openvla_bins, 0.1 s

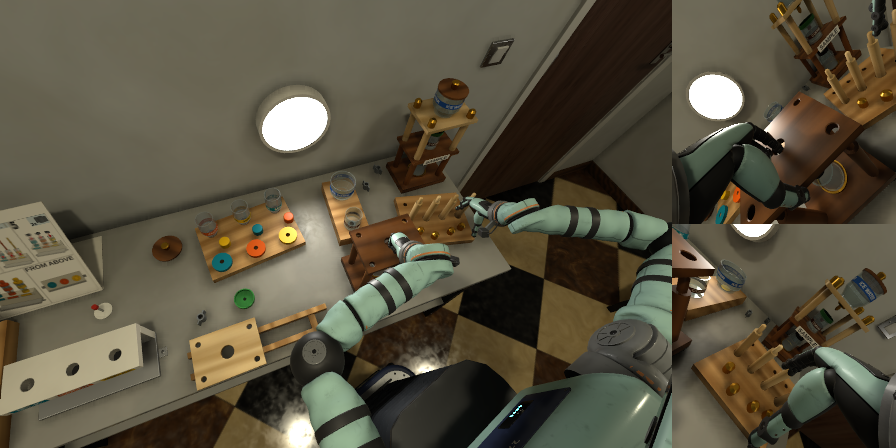R 384 -11 922, -7 49 87, -25 -85 46, 80, tips 12 -7 104, 20 86 105, 6 85 105. L 157 80 829, -7 49 87, 35 83 -44, 31, tips 13 -10 104, 13 -69 105, 5 -38 53. Base. Camera 965, 7 -49 -87

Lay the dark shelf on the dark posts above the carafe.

128 128 128 128 128 128 254 128 128 128 128 128 128 128 128 128 128 130 131 128 128 128 49 128 128 128 128 128 128 128 128 128 128 128 128
